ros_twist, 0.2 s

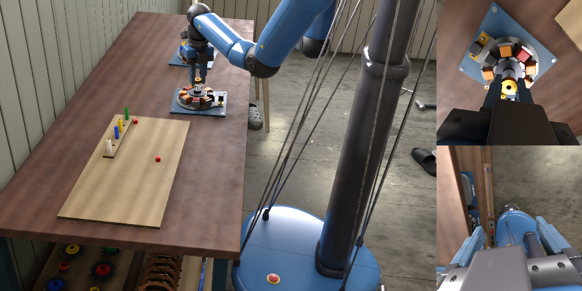R 178 -493 108, 0 0 -100, -94 -33 0, 94. L 444 -118 92, 0 0 -100, 81 58 0, 27. Base. Camera 111 1288 783, 14 -82 -55, -98 -21 5

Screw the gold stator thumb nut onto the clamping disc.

right_twist: {linear: {x: 0.000, y: 0.000, z: 0.000}, angular: {x: 0.00, y: 0.00, z: 0.00}}
right_gripper: {position: 0.094}
left_twist: {linear: {x: 0.000, y: -0.001, z: -0.043}, angular: {x: 0.00, y: 0.00, z: 0.00}}
left_gripper: {position: 0.000}
cmd_vel: {linear: {x: 0.000, y: 0.000}, angular: {z: 0.00}}
